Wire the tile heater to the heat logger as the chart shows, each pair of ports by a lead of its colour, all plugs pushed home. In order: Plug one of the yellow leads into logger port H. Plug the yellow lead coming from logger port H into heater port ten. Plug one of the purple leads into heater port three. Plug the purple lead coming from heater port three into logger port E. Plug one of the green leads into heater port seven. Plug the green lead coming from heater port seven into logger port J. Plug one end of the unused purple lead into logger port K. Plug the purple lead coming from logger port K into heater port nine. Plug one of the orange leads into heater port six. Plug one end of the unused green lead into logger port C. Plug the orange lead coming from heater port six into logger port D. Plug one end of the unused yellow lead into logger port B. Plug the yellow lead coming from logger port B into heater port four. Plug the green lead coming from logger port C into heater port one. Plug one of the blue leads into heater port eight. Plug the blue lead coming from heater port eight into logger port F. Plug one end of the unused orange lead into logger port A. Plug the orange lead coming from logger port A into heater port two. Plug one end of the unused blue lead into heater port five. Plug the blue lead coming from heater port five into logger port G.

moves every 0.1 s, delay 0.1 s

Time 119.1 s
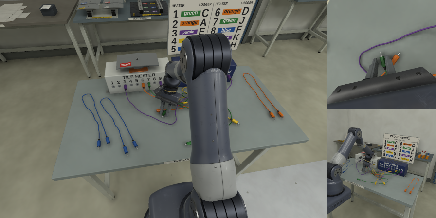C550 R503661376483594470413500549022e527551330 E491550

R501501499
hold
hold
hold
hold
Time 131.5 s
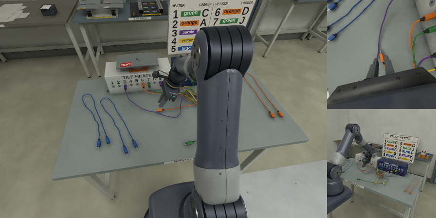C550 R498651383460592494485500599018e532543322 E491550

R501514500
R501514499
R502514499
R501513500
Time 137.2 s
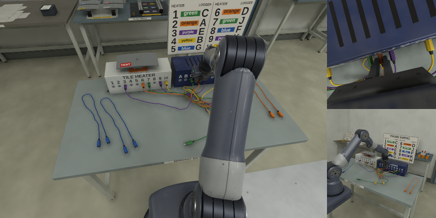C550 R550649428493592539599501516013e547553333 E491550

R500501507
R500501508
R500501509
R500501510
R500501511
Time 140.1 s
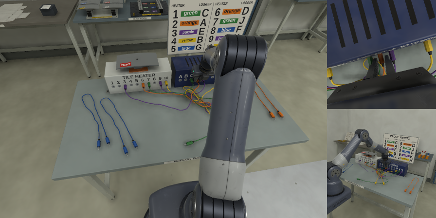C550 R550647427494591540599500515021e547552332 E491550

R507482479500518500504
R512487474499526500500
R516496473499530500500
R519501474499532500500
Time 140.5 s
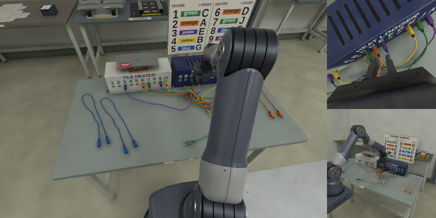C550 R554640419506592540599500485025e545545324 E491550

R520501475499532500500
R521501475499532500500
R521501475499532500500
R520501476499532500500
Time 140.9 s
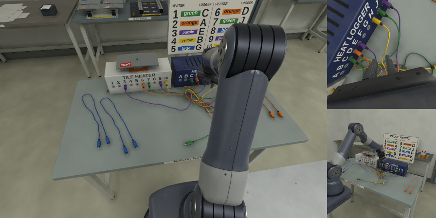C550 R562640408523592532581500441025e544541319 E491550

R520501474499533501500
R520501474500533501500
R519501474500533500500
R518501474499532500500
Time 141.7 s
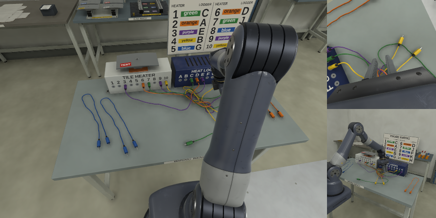C550 R578641385537593498494500400025e546540317 E491550

R519509471499531500500
R519513470500531500500
R519517470500528501500
R516517476500521501500
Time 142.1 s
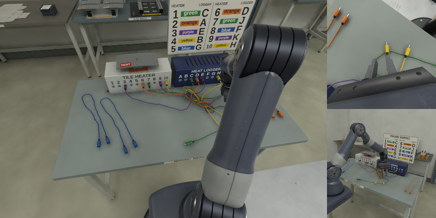C550 R586646372531593482449500414025e551541318 E491550

R511513484500513500500
R506508492500506500500
R503503498500502500500
hold
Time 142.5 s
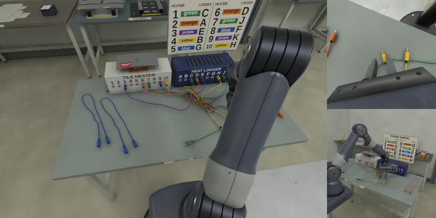C550 R590650366527593477435500424025e555542318 E491550

hold
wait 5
R500507500503499503500
R498513499506499506500
R497519498507499509500
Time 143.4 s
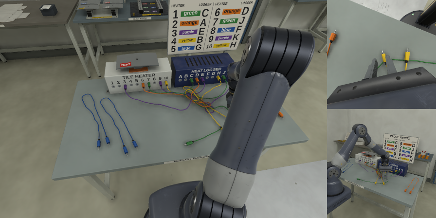C550 R590651366526594478435500424025e556542318 E491550

R497522498507498509500
R499520498505499506500
R500514499503500503500
R501508500
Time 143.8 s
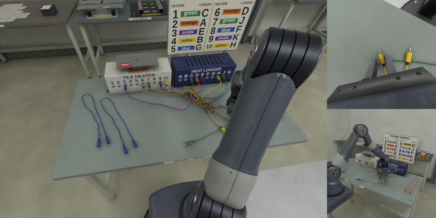C550 R588659365515598487437500422025e559543318 E491550

R501503500
hold
R501502500500500500475
hold
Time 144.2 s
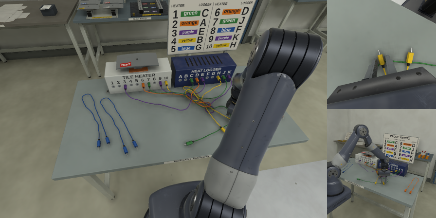C550 R588661365514598488437500423025e559543318 E491550

hold
hold
hold
hold
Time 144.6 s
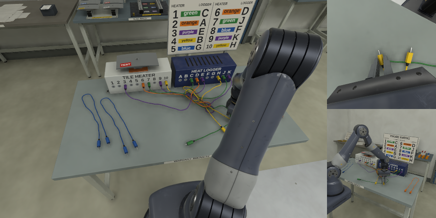C550 R588661365514598488437500423013e559543318 E491550

R501494500500497500500
R501484501500494500500
R497472506499486499500
R491465512499477499500
R485470518499472499500
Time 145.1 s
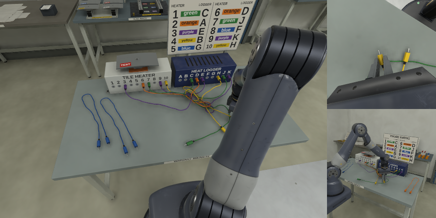C550 R587654366516598490446500416013e557540315 E491550

R481481522499469498500
R478491525500468498500
R477496526500468499500
R476498527500467499500
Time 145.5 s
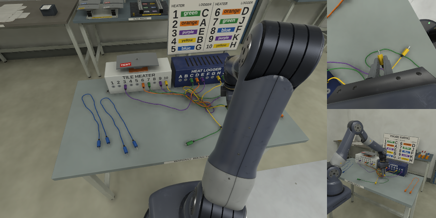C550 R579644376522597498489500401013e550537312 E491550

R475498527500467498500
R475498527501468498500
R475498527501468499500
R476498527501468499500
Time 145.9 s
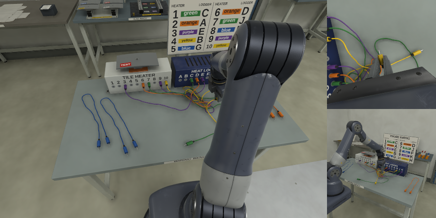C550 R568642388524597509538499408013e546538314 E491550

R475498527502468499500
R474498527502467500500
R474498527502467500500
R474498527502467499500
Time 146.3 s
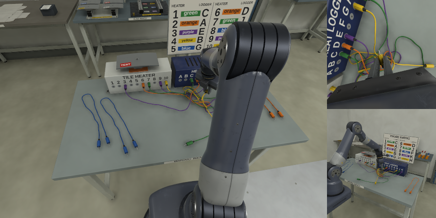C550 R557641398519596520574500432013e542539317 E491550

R474497526502468499500
R473498526502468500500
R474501526502468501500
R476511525502471501500
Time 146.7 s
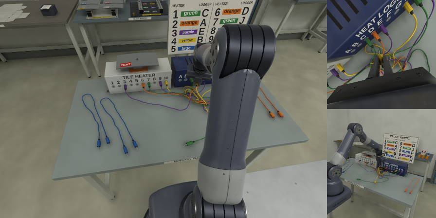C550 R544640412506595530598499481013e540542321 E491550

R480521522502477500500
R489523514501487500500
R497519507
R501511502
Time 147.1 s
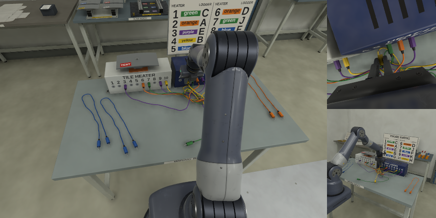C550 R535647421496595532599499515013e539549329 E491550

hold
hold
hold
hold
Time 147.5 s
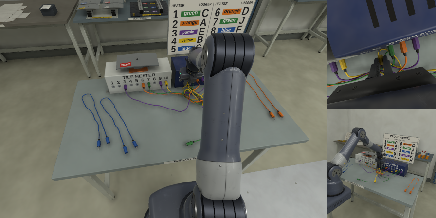C550 R535650422495595532599500516013e539550331 E491550

hold
R501500498
hold
hold
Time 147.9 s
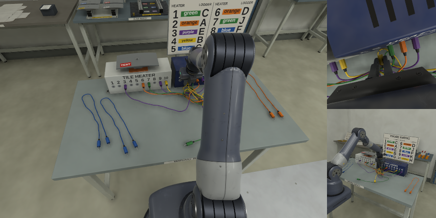C550 R535650421495595532599500515013e539550331 E491550

R502501500
hold
hold
hold
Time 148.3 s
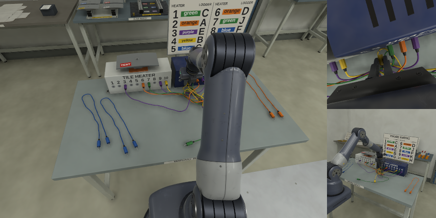C550 R535650421495595532599500515013e539550331 E491550

hold
R501501500
R500500502
R500500503
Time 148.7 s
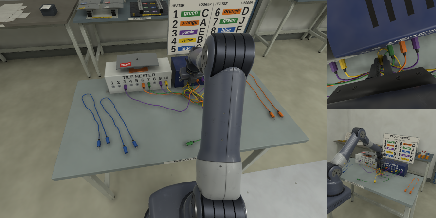C550 R535650422495595532599500515013e539550331 E491550

R500500504
R500500505
R500500505
R500501505
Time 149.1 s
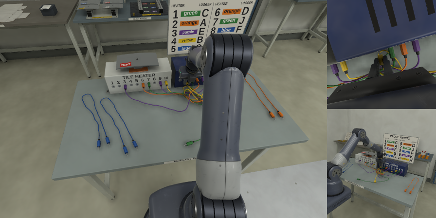C550 R534649423495595532599500515013e539551332 E491550

R500501506501499501500
R500501507
R500501507501500500500
R499501508
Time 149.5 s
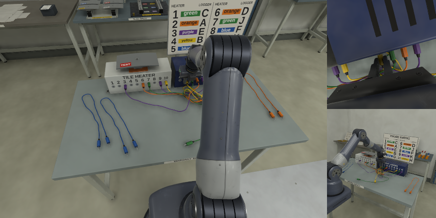C550 R534649425495595531599500516013e539552333 E491550

R499501508
R500501508
R500501506
R500501507
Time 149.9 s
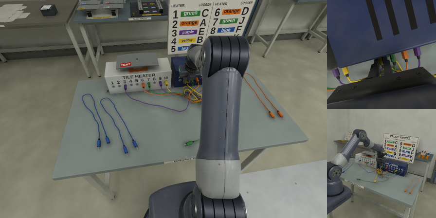C550 R534649426495595531599500516013e539553334 E491550

R500501508
R499501509
R499501510
R499501511
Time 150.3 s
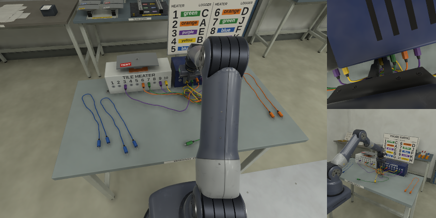C550 R534649427495595530599500516013e539554335 E491550

R501501501501500500500
hold
hold
hold
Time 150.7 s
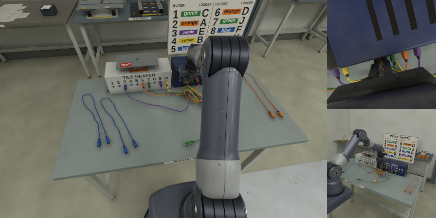C550 R534649426496595531599500516013e539553334 E491550

hold
hold
R501501500
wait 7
R501500499500500500510
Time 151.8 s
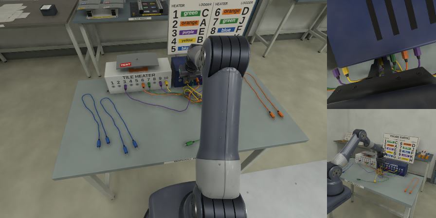C550 R534649426495595531599500516013e539553334 E491550

R501500499500500500508
hold
hold
R502499499
R501492499501500501500
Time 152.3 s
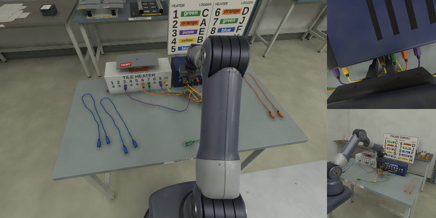C550 R534649426496595531599499516021e539553333 E491550

R501485496502502501500
R504482486501512500500
R508484477500523500505
R512490473500529500500
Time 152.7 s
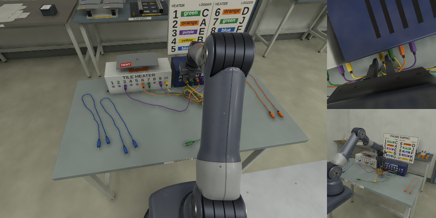C550 R535644423498594533600500508021e538549329 E491550

R515498474500531500500
R517501474500533500500
R518501474500533500500
R519500473500534499500
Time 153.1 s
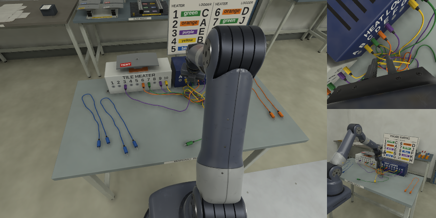C550 R540641412512594531593500462026e537542321 E491550

R519500473500533499500
R518501473501533500500
R518501473501533500500
R518501472500533499500
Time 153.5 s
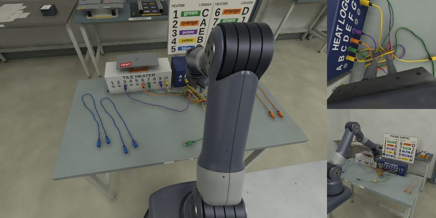C550 R547641401525594523567500426026e537539317 E491550

R518501472499533499500
R517501472500533500500
R517500472500534500500
R516501472500533500500
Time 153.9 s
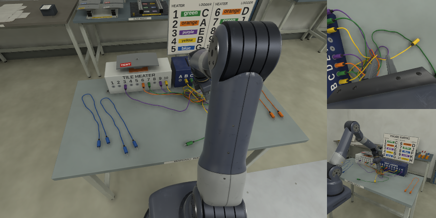C550 R554641389534594508523500403026e538538315 E491550

R516502472500533499500
R516503471499533499500
R516505470499533500500
R517508468500533500500
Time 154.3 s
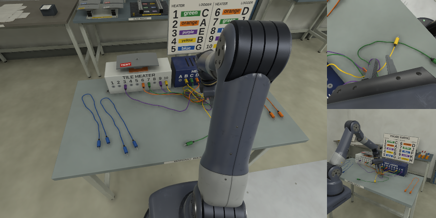C550 R561641377534594491472501404026e541537314 E491550

R517511468500532500500
R518514467499531500500
R517517468499528500500
R513515476500520499500
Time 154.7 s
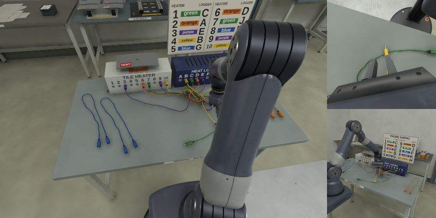C550 R569646361524594474425500434026e547537313 E491550

R509511485500511499500
R505506493499505500500
R502503498
hold
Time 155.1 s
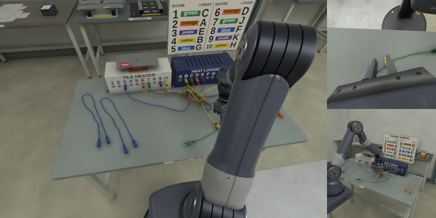C550 R573650353518593469413500451026e550538313 E491550

hold
R497503503504497502492
R493507506508493505500
R489512508511491508500
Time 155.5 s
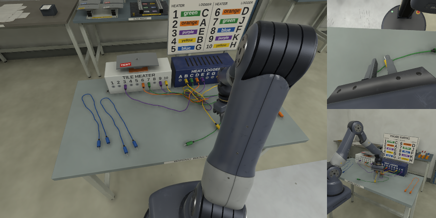C550 R572651354518594471414501450025e550537312 E491550

R488515509512490509500
R492515506509493506500
R498514502
R501512500
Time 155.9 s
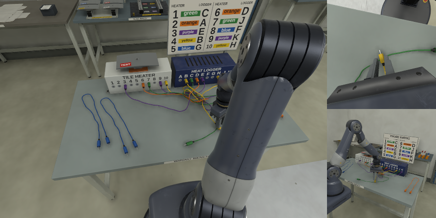C550 R568656357510599487421500439018e550536310 E491550

R501510500500500500482
R501506500
hold
hold
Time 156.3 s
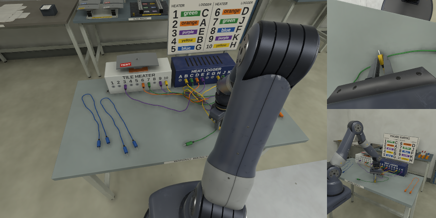C550 R568660357510599488421500439014e550538313 E491550

hold
hold
R501494500500498500500
R500485500499494500500
R497475502499485499500
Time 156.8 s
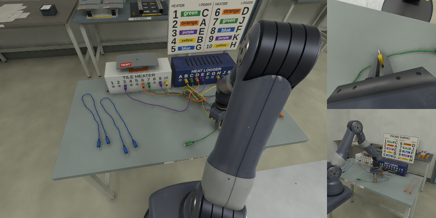C550 R568659357510599488422500438013e550537312 E491550

R492470505499476499500
R488474507498471498500
R486482508498469498500
R484488509499468498500
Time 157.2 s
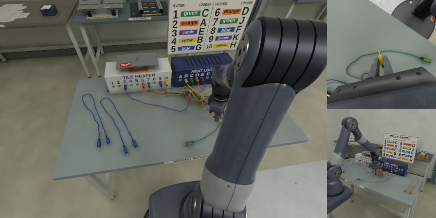C550 R564647359516598490446501416013e545533304 E491550

R483492509499469498500
R482495510499468497500
R481497511500468497500
R481498511500468498500
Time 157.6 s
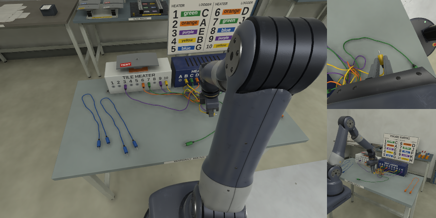C550 R555642364524597500499500400013e540531301 E491550

R481497511501469498500
R480497511501469498500
R477498512501468498500
R475498513501468498500
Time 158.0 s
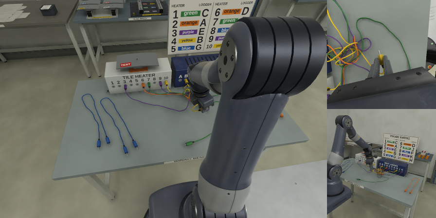C550 R546641369525596511540500408013e537530298 E491550

R473497515502468499500
R470497516502468499500
R466498517502469499500
R459498519502470499500
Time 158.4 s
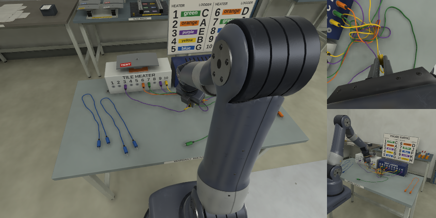C550 R534639375520595525579500438013e534530297 E491550

R454498521502472500500
R452499521502477500500
R454500520502484500500
R453500521501488501500
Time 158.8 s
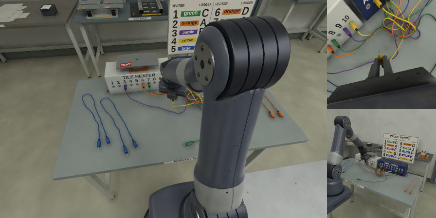C550 R511638385508594534598499478013e529531300 E491550

R454500521501490501500
R454501520501490501500
R453500520501490501500
R454500520501490501500
